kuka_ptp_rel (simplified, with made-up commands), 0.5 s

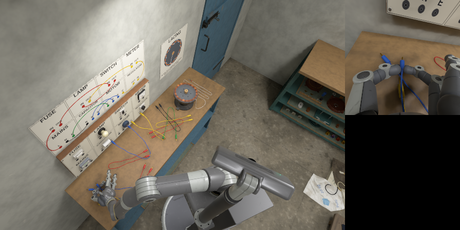R joints -79 73 0 86 89 -59 71, 385 630 847, 80 29 -52, 43 -89 16, 5, tips 0 -16 158, 30 111 168, 0 12 160, -30 116 164. Torso joints 884. Base. Camera -116 444 2381, 46 -26 -85, -39 -92 7

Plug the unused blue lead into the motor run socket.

PTP_REL {A1 -0.05, A2 -0.23, A3 0.01, A4 0.25, A5 0.03, A6 -0.05, A7 0.06}
GRIP(0.0)
SET_index({index_x 0.0, index_y -10.7, index_z 5.8})
SET_middle({middle_x 0.0, middle_y 1.0, middle_z 0.0})
SET_ring({ring_x 0.0, ring_y -12.0, ring_z 7.7})
